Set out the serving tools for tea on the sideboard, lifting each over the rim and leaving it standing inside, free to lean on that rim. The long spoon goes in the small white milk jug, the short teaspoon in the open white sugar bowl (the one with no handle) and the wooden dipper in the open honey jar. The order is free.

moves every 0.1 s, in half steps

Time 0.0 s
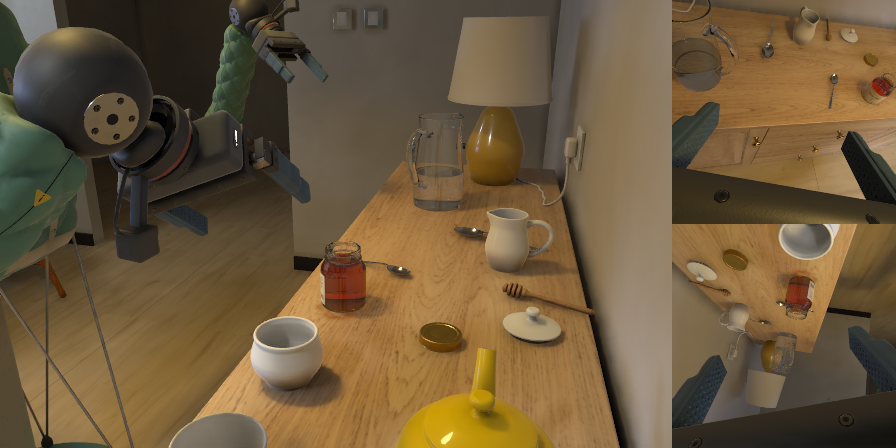C520 R479544385539562568409535520110e367589312 L484528560562563453444493417110e401588653

R498498498 L496496498
L496498498
hold
Re500500504 Le498496498
hold
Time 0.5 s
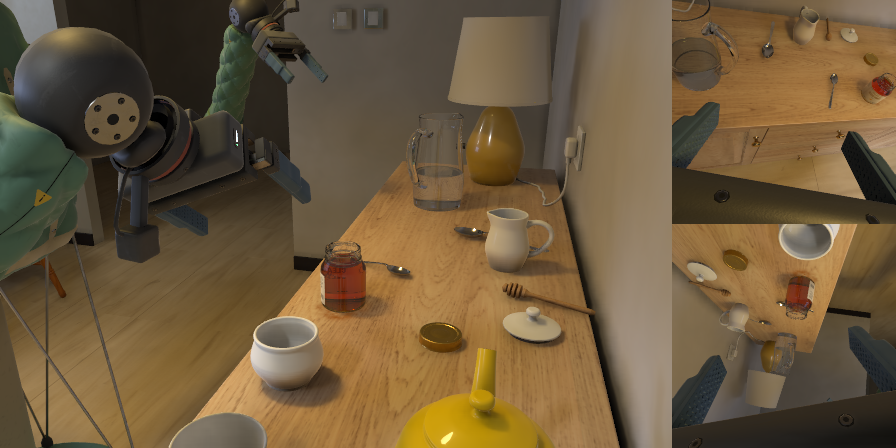C520 R479544385539562568409535520110e367589312 L484528560562563453444493417110e401588653

Re496494504 Le494496496
Re494494504 Le492496494
R496498498e492490504 L498496500e490494495
Re492492504 Le490496493
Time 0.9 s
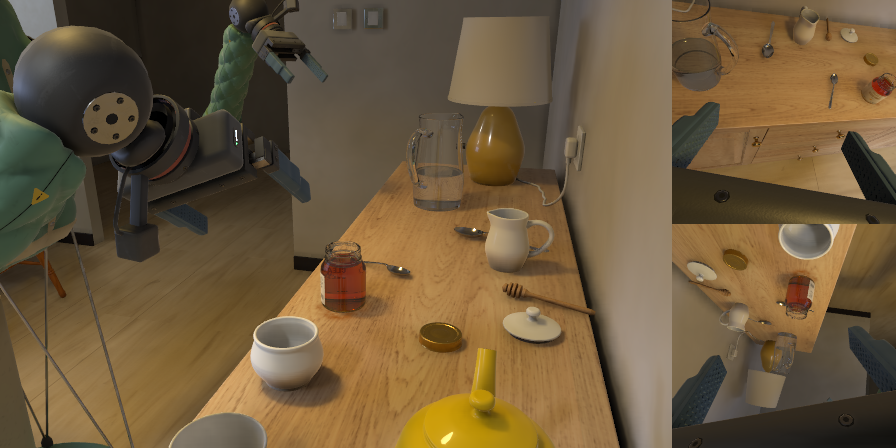C520 R479544385539562568409535520110e365587312 L484528560562563453444493417110e398588651

Re492488504 Le488494493
Re490486507 L498498498e485492491
R498500500e488486507 Le483492491
Re488484507 Le481494489
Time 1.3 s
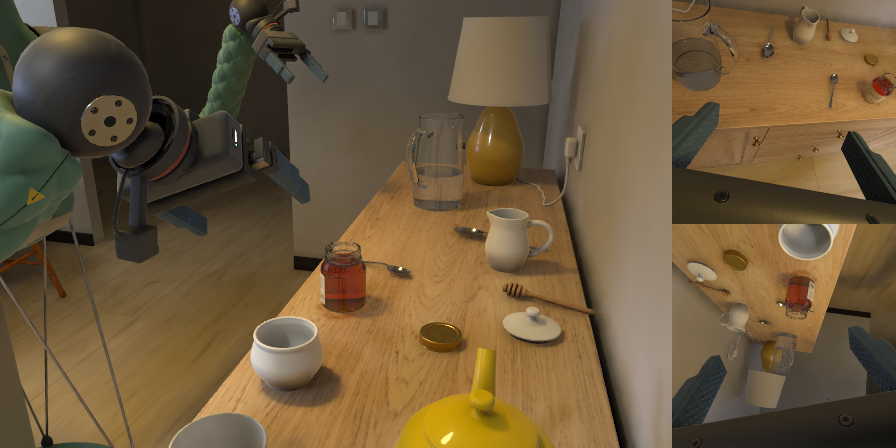C520 R479544385539562568409535520110e362584313 L484528560562563453444493417110e395587649

Re488482507 Le479492487
Re486480507 Le477490487
Re486478507 Le475490485
Re484476507 Le473488485
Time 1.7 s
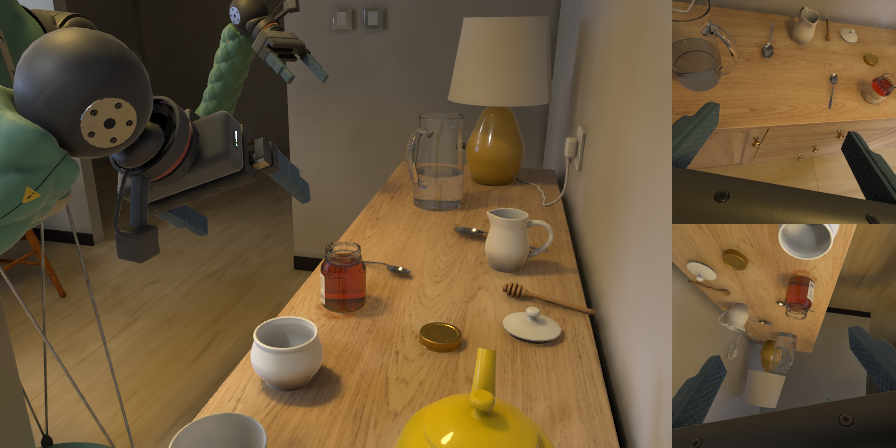C520 R479544385539562568409535520110e359579314 L484528560562563453444493417110e390586646

Re484476509 Le473486483
Re484476509 Le471484484
Re484476509 Le471484484
Re486474509 Le471482484
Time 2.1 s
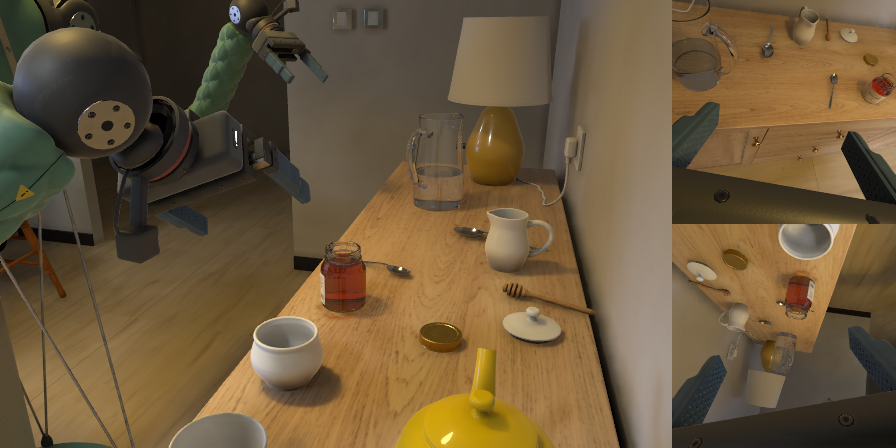C520 R479544385539562568409535520110e355574315 L484528560562563453444493417110e383584642

Re486474509 Le471482484
Re486474509 Le471480484
Re487474511 Le469478484
Re487472511 Le469478484
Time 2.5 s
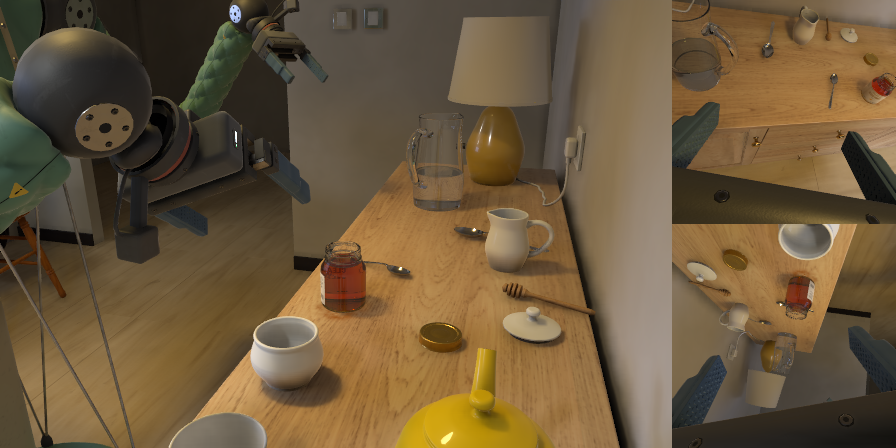C520 R479544385539562568409535520110e351568317 L484528560562563453444493417110e376581639

Re487472511 Le469478484
R498498498e489472511 Le471476484
Re489472511 Le473476483
Re489472511 Le473474483
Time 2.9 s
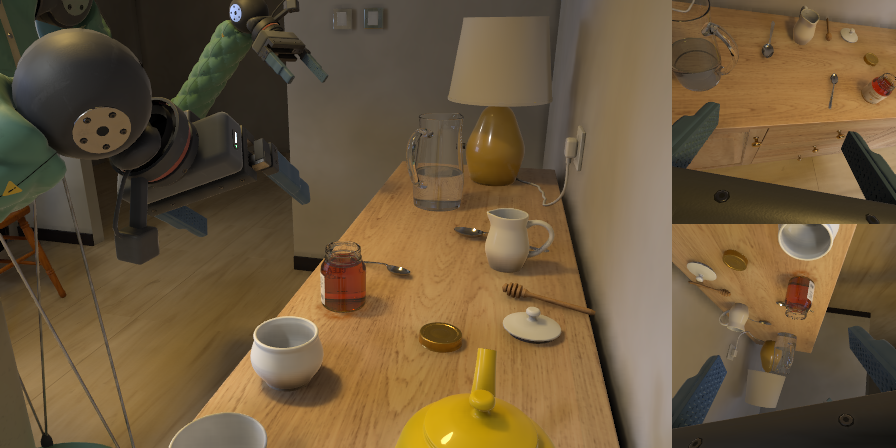C520 R479544385539562568409535520110e347562318 L484528560562563453444493417110e368576635

Re491470511 Le471472484
Re491472511 Le473472485
Re491472511 Le473472483
Re493472510 Le475472483
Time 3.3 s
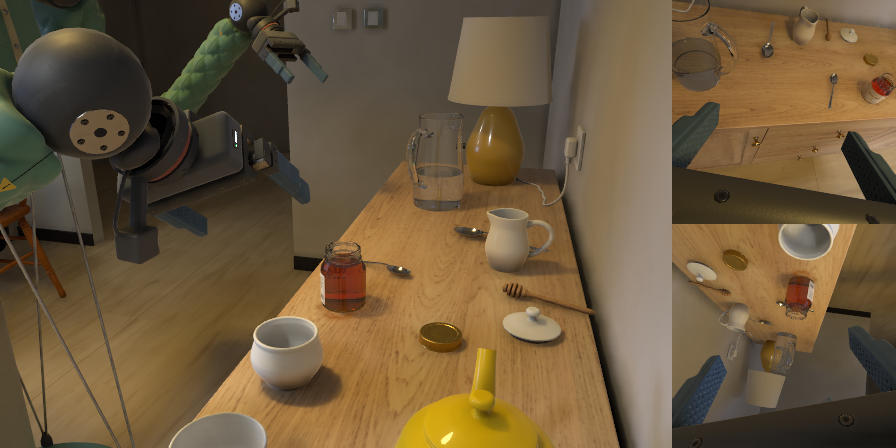C520 R479544385539562568409535520110e344556320 L484528560562563453444493417110e361571631

Re493470510 Le475470483
Re493470510 Le475470485
Re493472512 Le477468485
Re495472512 Le479470485
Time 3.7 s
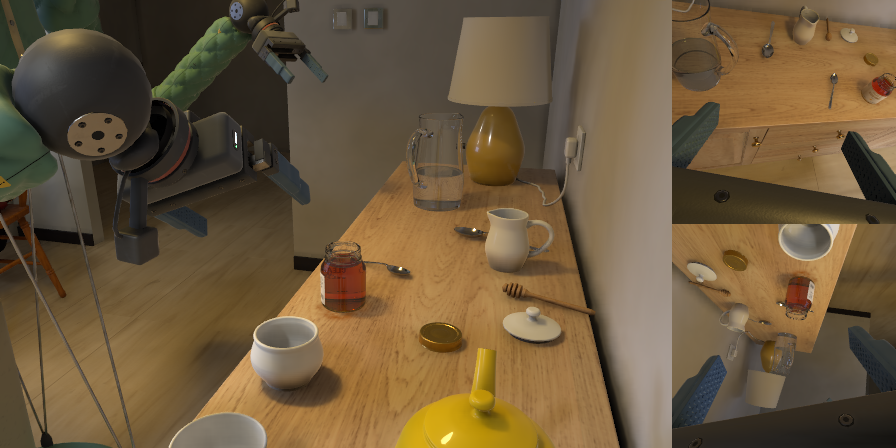C520 R479544385539562568409535520110e341550322 L484528560562563453444493417110e354565628

Re497476510 Le483472487
R498496500e499480510 L498496500e487476489
Re498484508 Le491480490
Re500484506 Le494482492
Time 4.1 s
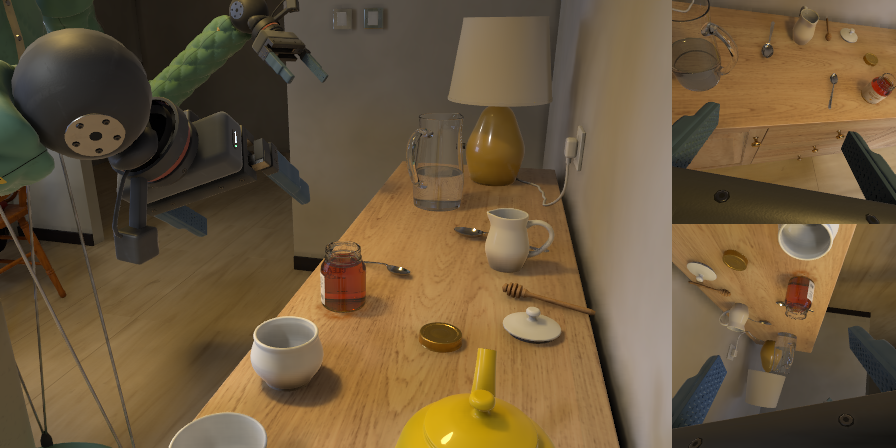C520 R479544385539562568409535520110e339545324 L484528560562563453444493417110e350559625

Re500486506 Le496484494
hold
Re502492506 L496496500e500490496
Le500492496
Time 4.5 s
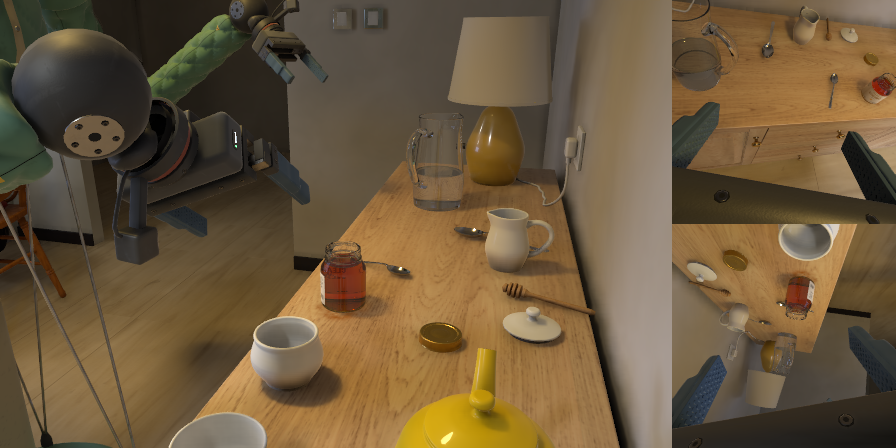C520 R479544385539562568409535520110e338543324 L484528560562563453444493417110e348557624

R498494500 L498494500
hold
hold
hold
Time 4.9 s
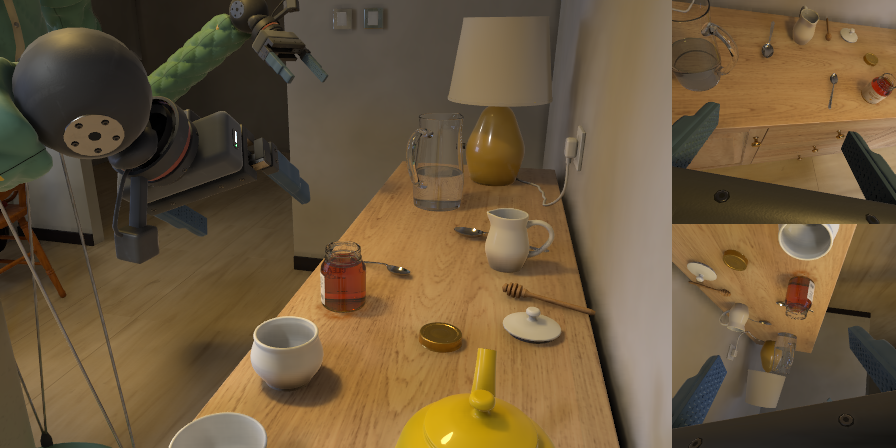C520 R479544385539562568409535520110e338542325 L484528560562563453444493417110e347556624

L513496481500500500487
L532496458502500500474
L554496435
L566500420504500502487
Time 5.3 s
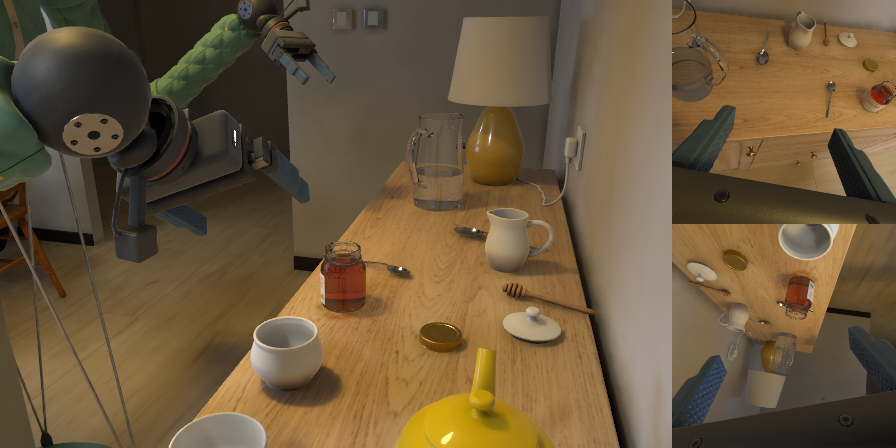C520 R479544385539562568409535520110e338542325 L492528550562563454444494417074e358558623

L573506410
L569510410502500502486e615518451
L569514410502498502500e611522440
L567516412504498502487e604520434
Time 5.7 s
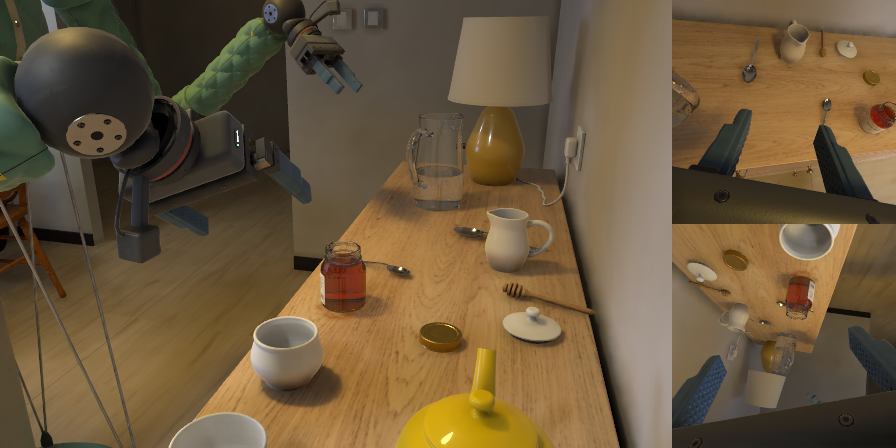C520 R479544385539562568409535520110e338541325 L508531532561566456445495416047e381561615

L567522412
L569524412502500502500
L567528414502500502500
L567530416502500502500
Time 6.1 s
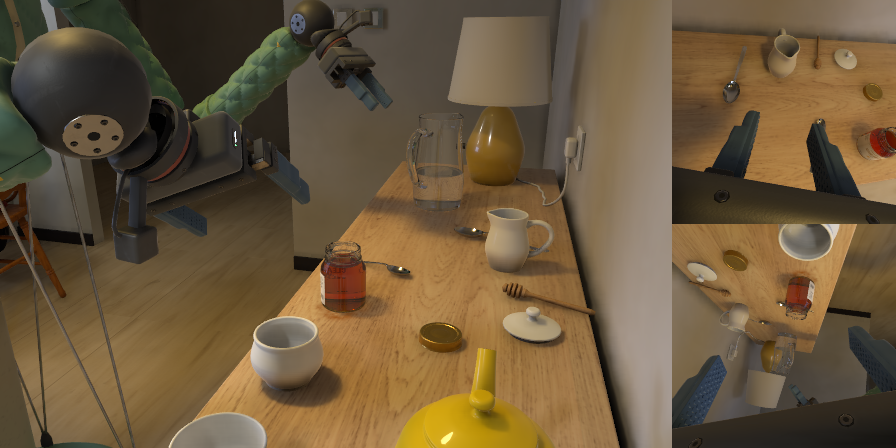C520 R479544384539562568409535520110e338541325 L522537513560568457445496416044e399564601

L567534416502500500500e569514416
L567536416502500500500e565512412
L563540418502500502500e561508414
L565542418502500502500e559504417
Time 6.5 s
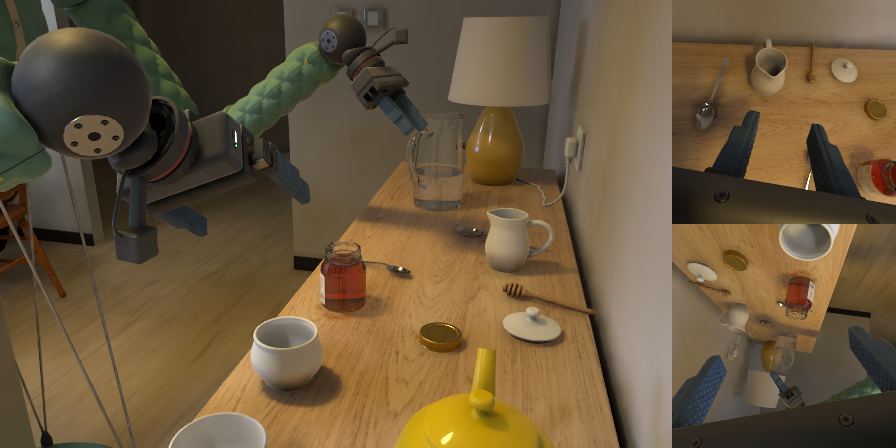C520 R479544384539562568409535520110e337541324 L535545498559569458445496416044e411567585

L566544420502498502500
L564546422502498500500
L566550420502500500500
L564552424502500502500
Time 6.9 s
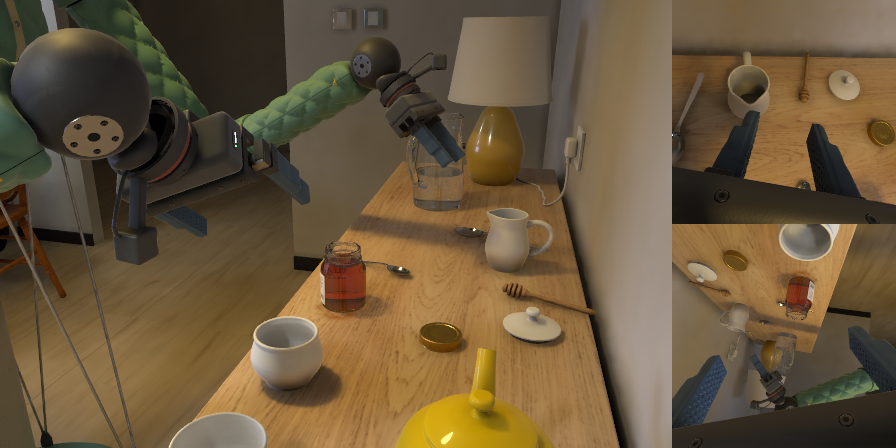C520 R479544384539562568409535520110e337541324 L549555481559570460446498416044e422567570

L564554424502500502500e549492415
L562558426502498502500e543490413
L560562426502498502500e543486415
L560562430502500500500e544480419
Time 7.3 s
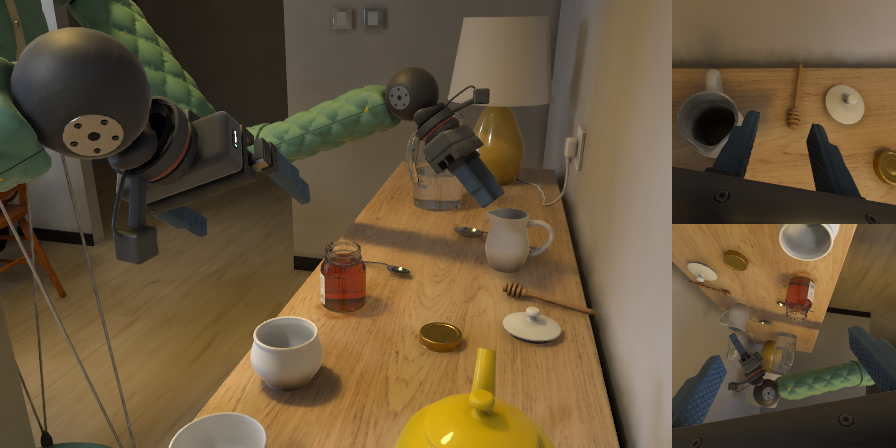C520 R479544384539562568409535520110e337541324 L564569463558572462446498416044e430564554

L558566431504500500500e557468439
L556568433e563458452
L553564443502498502500e564456456
L541558454e558458465
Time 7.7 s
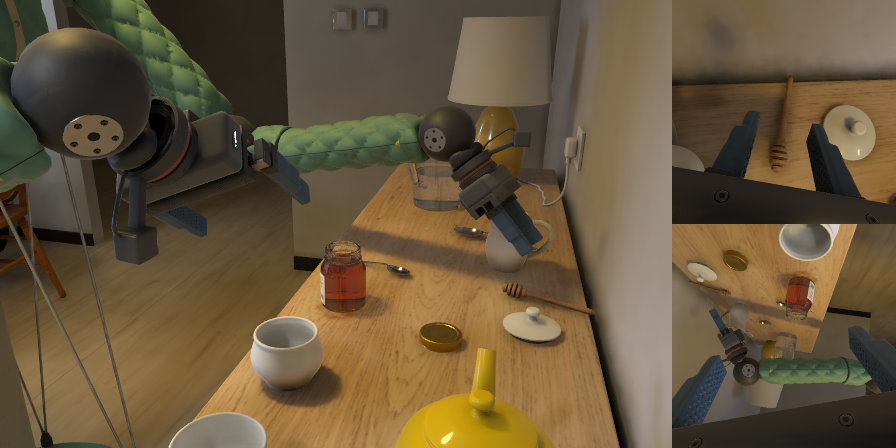C520 R479544384539562568409535520110e337541324 L575581450557573464447500416044e441558544

L530544468500500502500e546466469
L521532481
L510514491500500500500
L500504498
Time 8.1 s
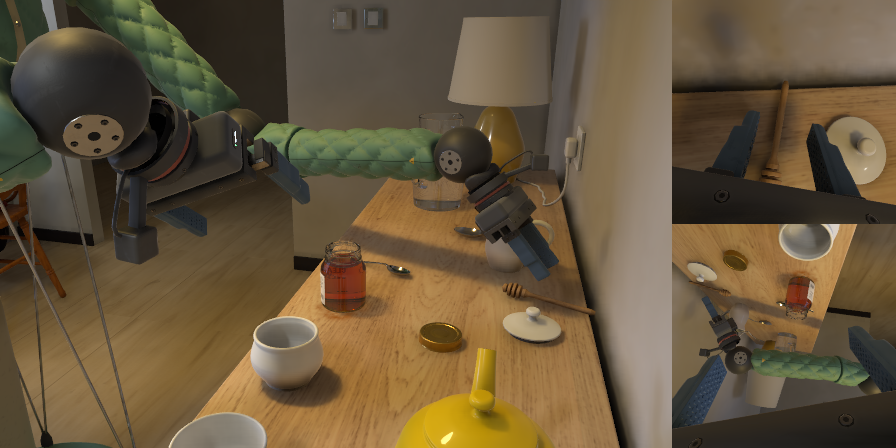C520 R479544384539562568409535520110e337541324 L580589444557574464447500415044e447554540

hold
hold
hold
hold
L498494504
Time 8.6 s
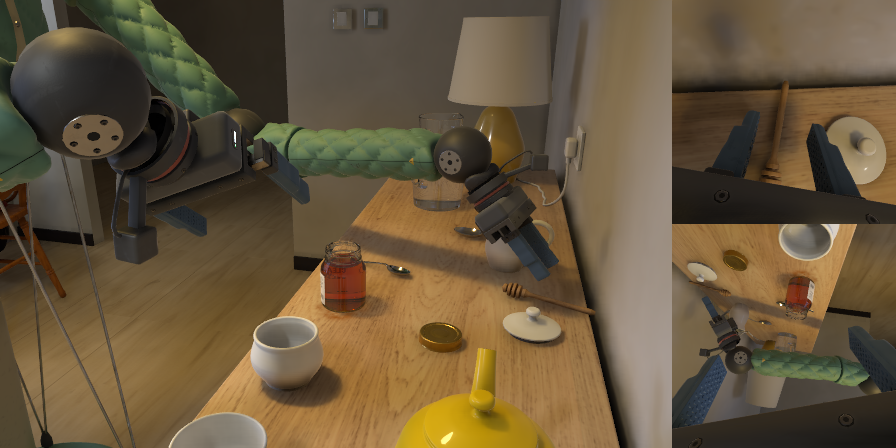C520 R479544384539562568409535520110e337541324 L580589444557574464447500415044e447554540

hold
hold
hold
L508522496500498500490e526478491
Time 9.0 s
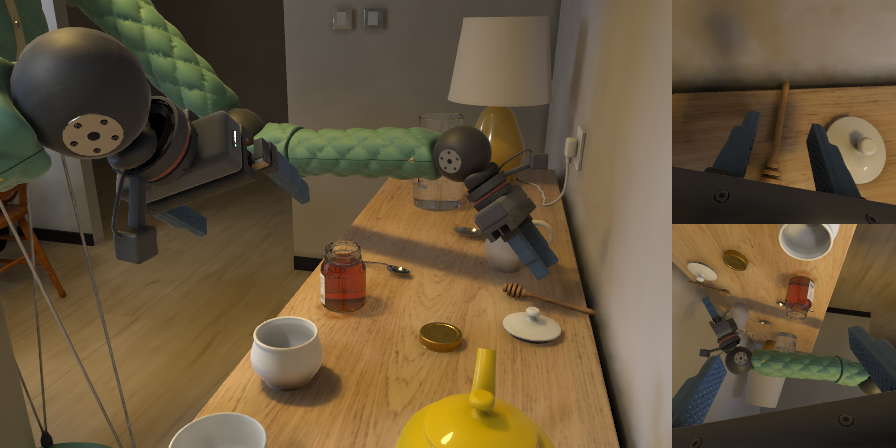C520 R479544384539562568409535520110e337541324 L580589444557574464447500415044e446554540

L518548491500498500482e535470482
L522552493500498500500
L516542493500498502500
L510524493
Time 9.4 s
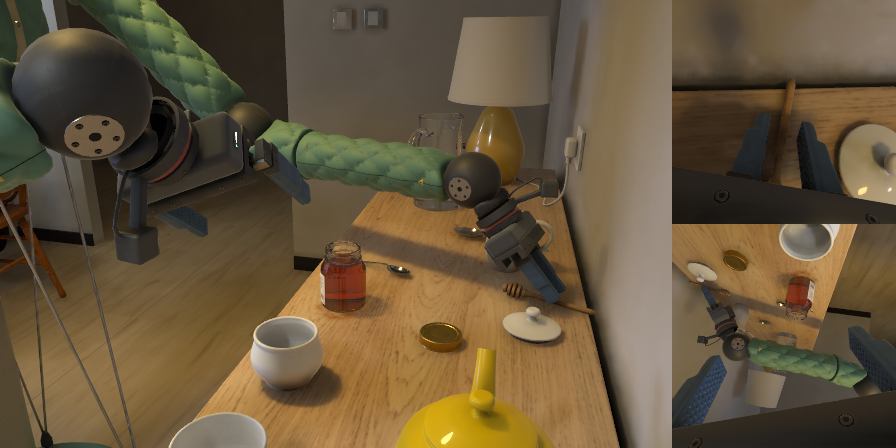C520 R479544384539562568409535520110e337541324 L584599442557575465448500415026e450550538

L506512498
L500506502
hold
hold
L498498502500500500474
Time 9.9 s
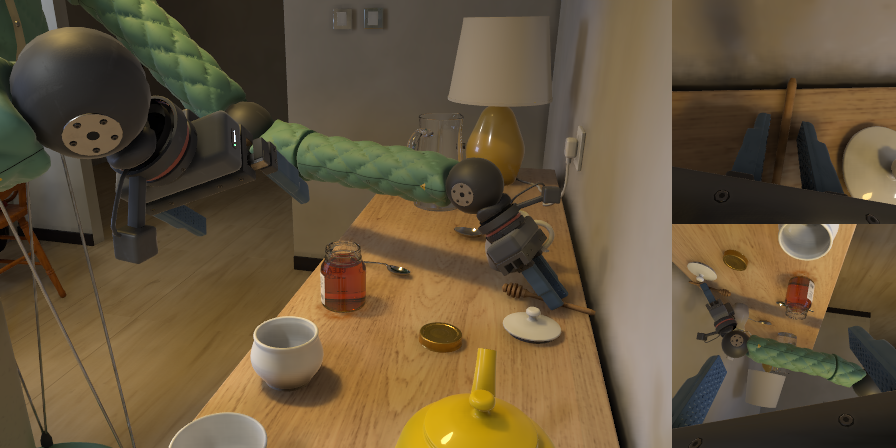C520 R479544384539562568409535520110e337541324 L585601442557575466448500414026e451550536

hold
hold
hold
hold
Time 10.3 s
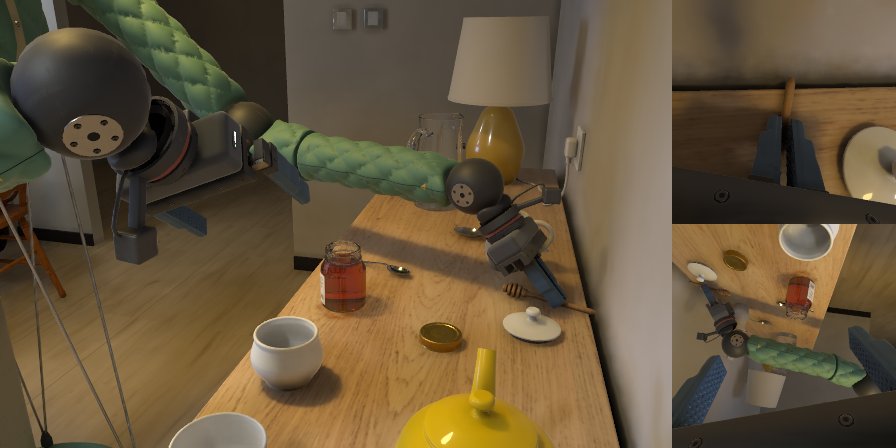C520 R479544384539562568409535520110e337541324 L585601442557575466448500415007e451550536

hold
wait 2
L490472505
L480450507500502500500
L467436510502512502500
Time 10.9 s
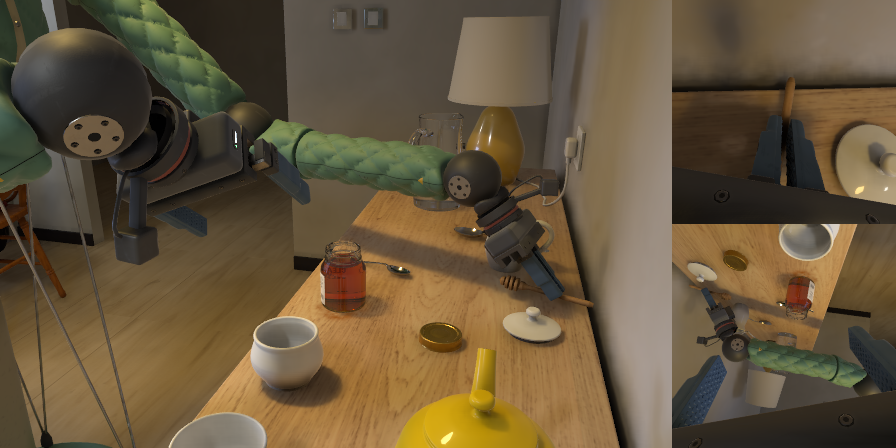C520 R479544384539562568409535520110e337541324 L583598442557575466448500415006e450550539

L457438512504524504500
L455446513506534506500
L457460510506538506500
L458472508504538506500
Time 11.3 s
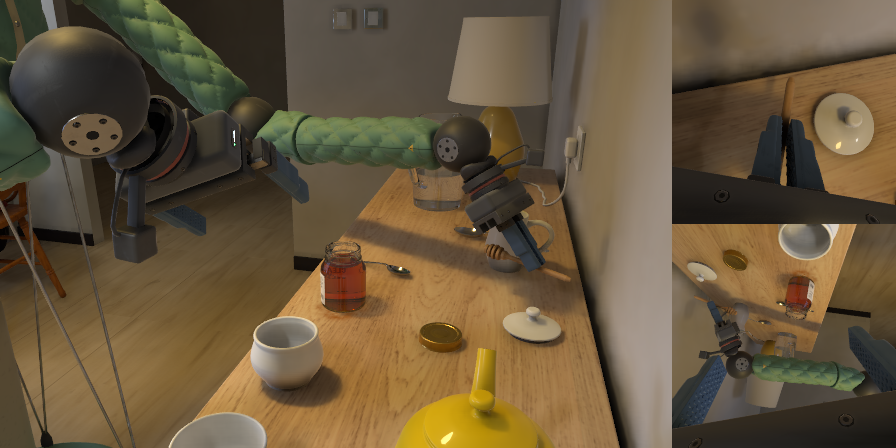C520 R479544384539562568409535520110e337541324 L574586444547578458432502427006e452549550

L456476508504540506500
L455482511504540506500
L453484513502540506500
L453490511500540504500e505492518
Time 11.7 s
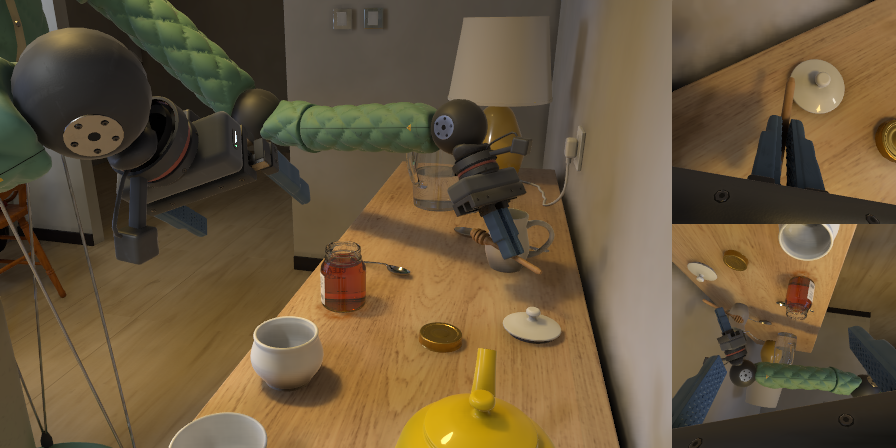C520 R479544384539562568409535520110e337541324 L565583446531581450414501448006e454546559

L453492513498538502500
L453498511498538502500
L453500513498540502500
L455504511496540502500
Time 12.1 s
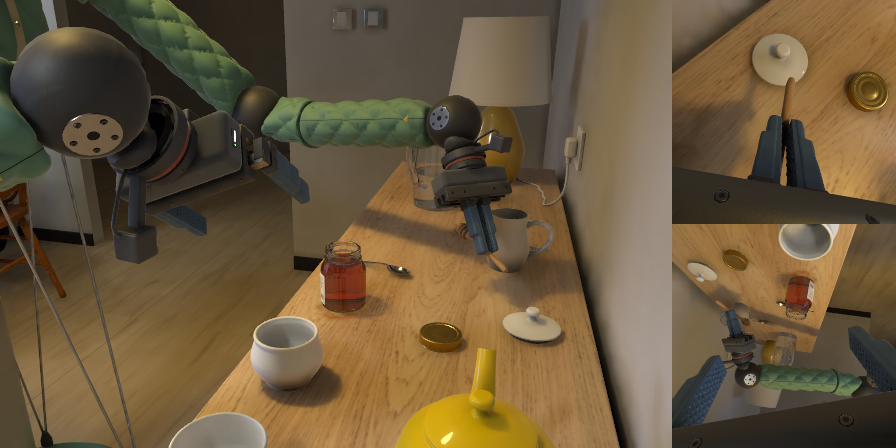C520 R479544384539562568409535520110e337541324 L556583448515581443404500473006e453545564

L457508512494540502500
L459514512494538500500
L461516510494536500500
L462522508492536500500
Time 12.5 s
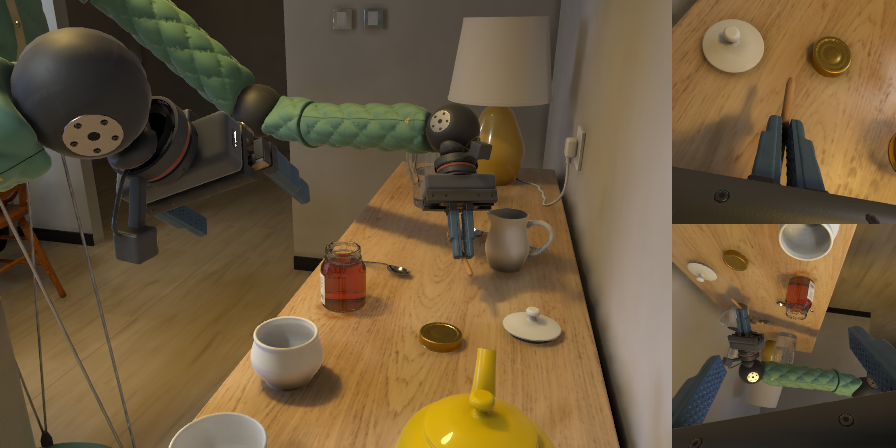C520 R479544384539562568409535520110e337541324 L547586450499578438400499501006e452545568

L465526510490536501500
L469536510490530499500
L472544508492524498500e493514474
L480544507
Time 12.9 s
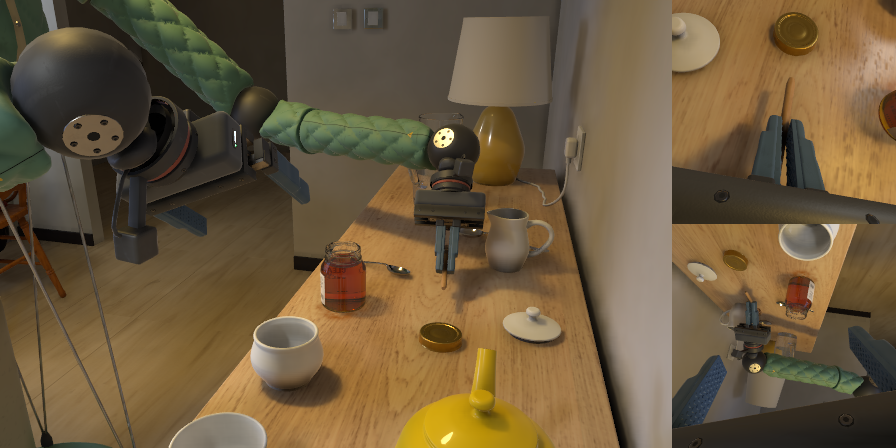C520 R479544384539562568409535520110e337541324 L541593451485574435403500523006e451547567

L488536505
L496526504
L498518502500500500500
hold
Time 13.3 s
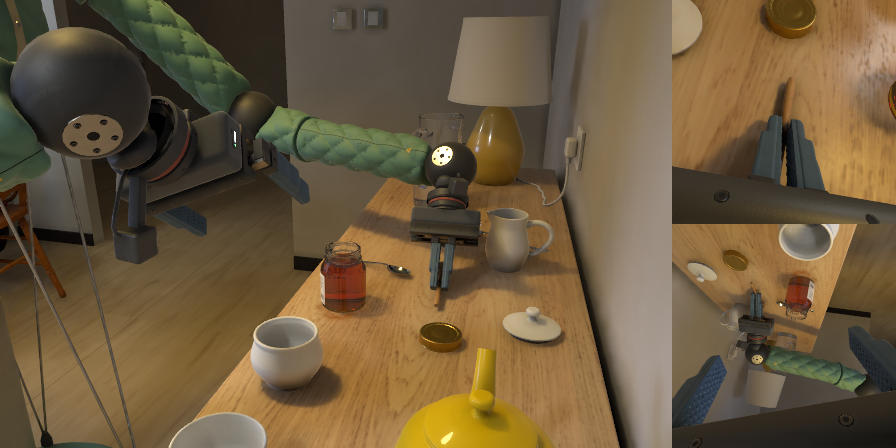C520 R479544384539562568409535520110e337541324 L540600451484574435403500524006e449548566

hold
L498496502
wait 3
L498498502500500500529
hold
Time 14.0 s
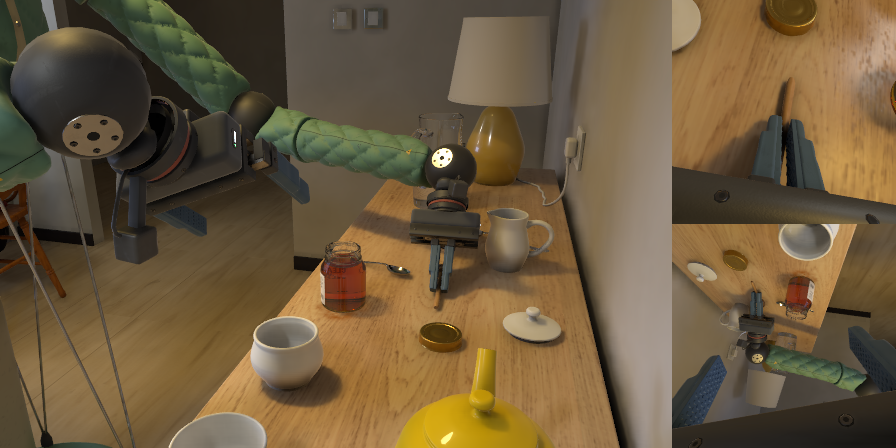C520 R479544384539562568409535520110e337541324 L540601451484574435403500524006e449548566

hold
hold
hold
hold
L501488510
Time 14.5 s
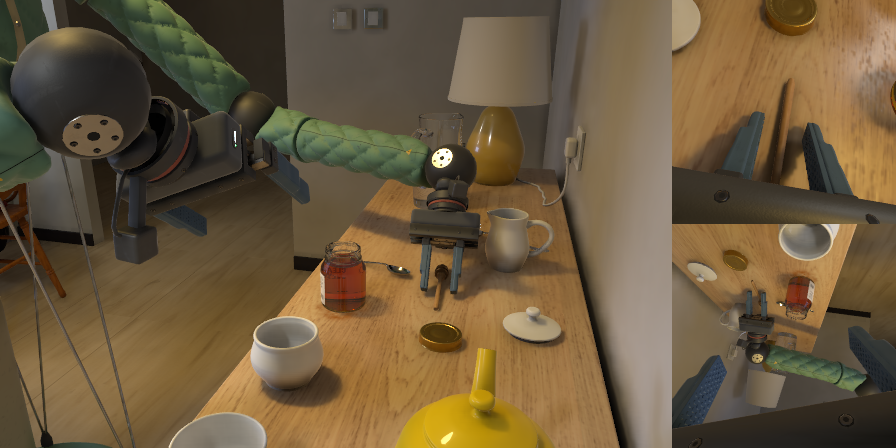C520 R479544384539562568409535520110e337541324 L540601451484574435403500524035e449548566

L503472524
L508452542
L509434558
L510418566
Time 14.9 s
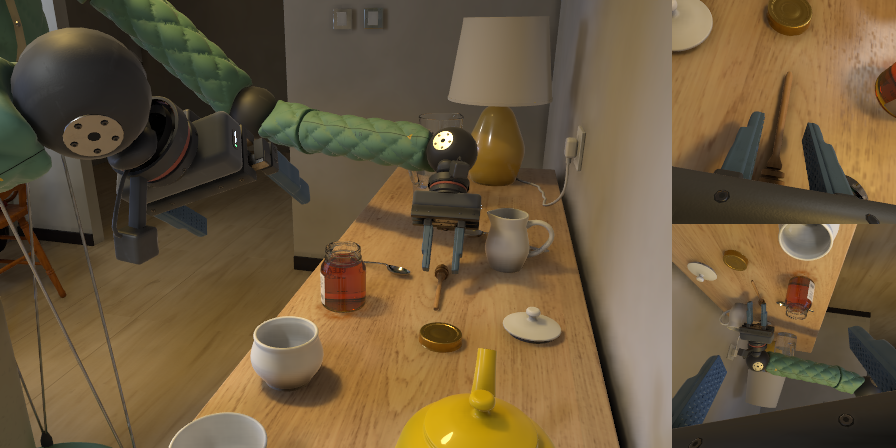C520 R479544384539562568409535520110e337541324 L541594457484574435403500524035e450546573

L508414568e508476542
L506414568e508476540
L502418566e508474538
L504420562
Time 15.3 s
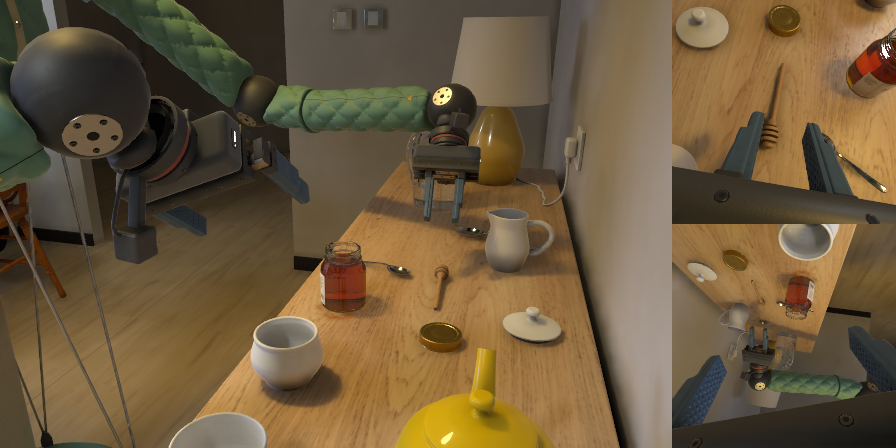C520 R479544384539562568409535520110e337541324 L543577471484574435403500524035e450540585

L501434550
L500454534
L499478514
hold
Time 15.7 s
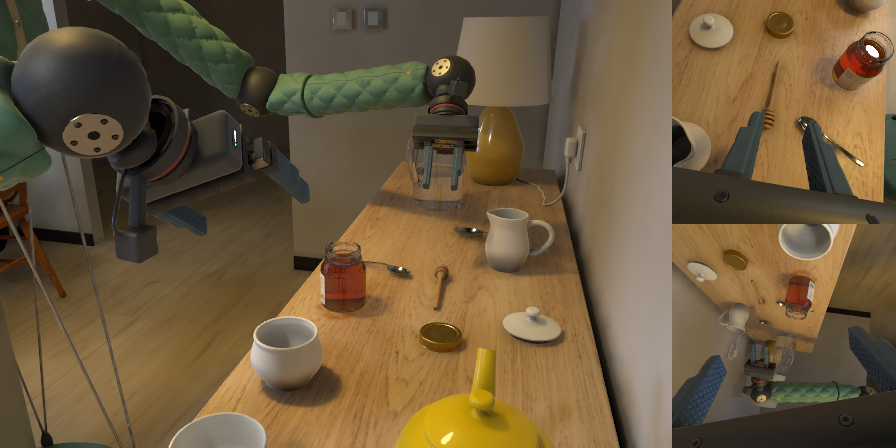C520 R479544385539562568409535520110e337541324 L543566479484574435403500524035e450537591

hold
L498498502
R507500510500500502487
R524508527502500504500
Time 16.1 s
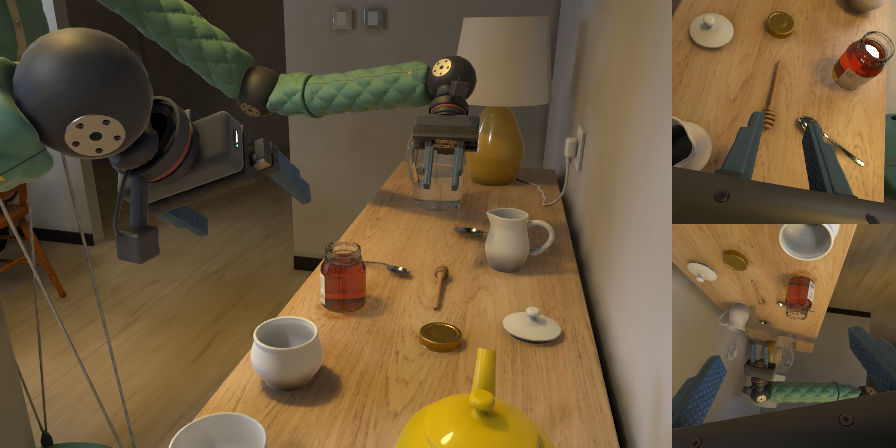C520 R480544385538562568408535520110e338541325 L543566479484574435403500524035e450537591

R545520548502500508474
R566532564503502512500
R576540574503502512486
R578546578503502512500
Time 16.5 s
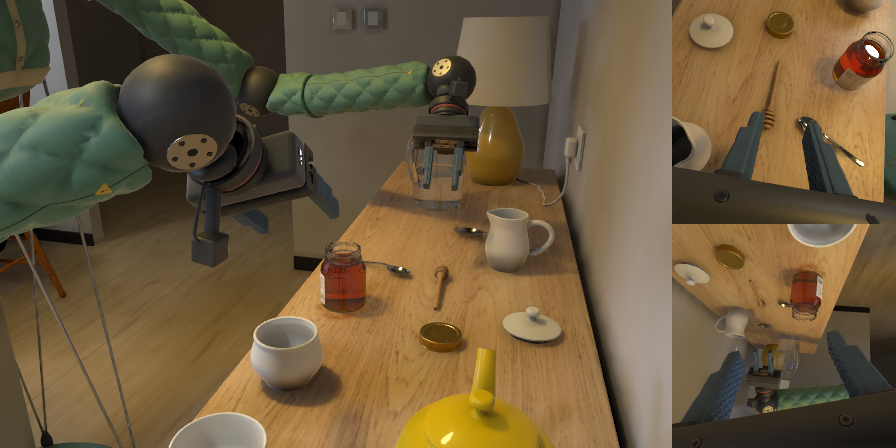C520 R492551397534563569406527521070e353546333 L543566479484574435403500524035e450537590

R572546572501502512487
R572548572501502512500
R570550570503502512487
R572554570503502510500
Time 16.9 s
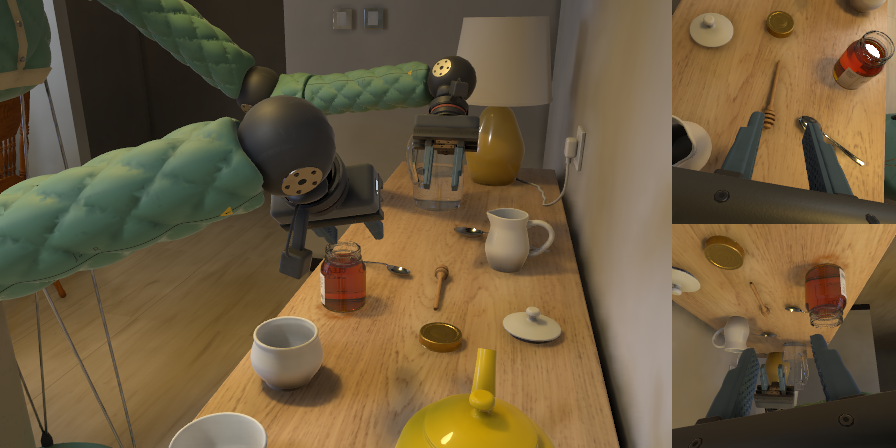C520 R508562412529565570404518523044e371550345 L543566480484574435403500524035e450537591

R572556568501502510500
R570558568501502512500
R566560566501502512500
R566562568503502512500
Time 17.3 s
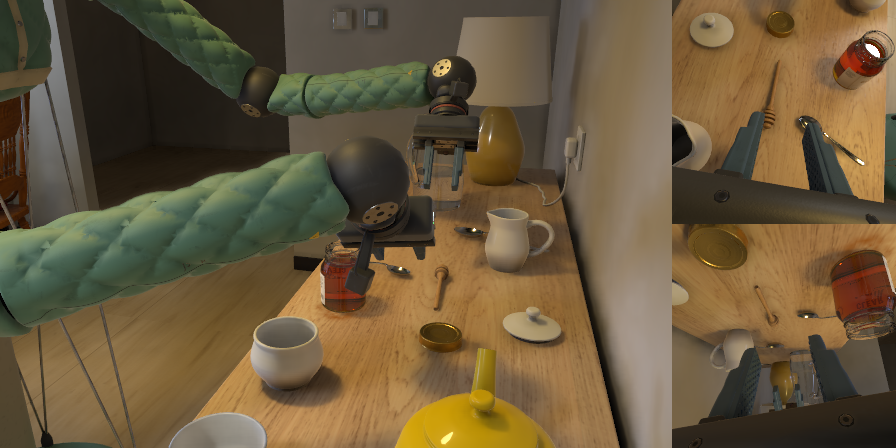C520 R523574426524566571403510523044e387552360 L543566480484574435403500524035e450537591

R558560563501502510500
R551554555501502510500
R539546544500502508500
R528534532500502506500
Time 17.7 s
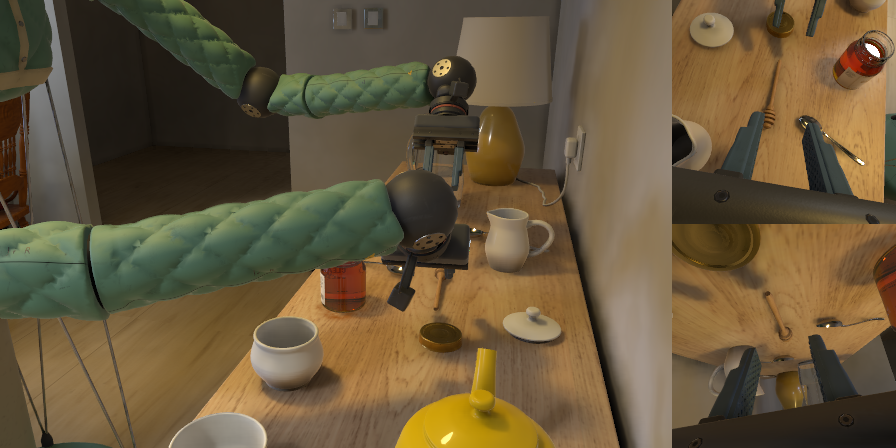C520 R535586438519567572403502524044e399551373 L543566480483574435403500524035e450537591

R515522517500502504500
R506506506
hold
hold
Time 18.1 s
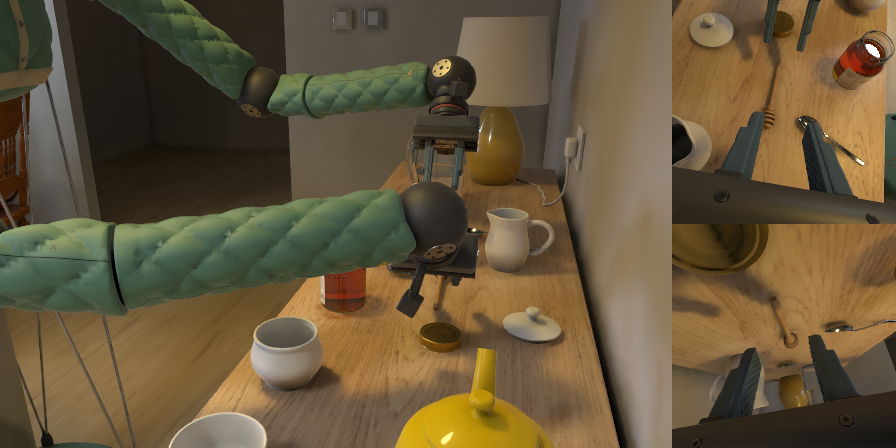C520 R537590441518567572403500525044e402551376 L543566480484574435403500524035e450537591

hold
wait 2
R496494498
R494492496
hold
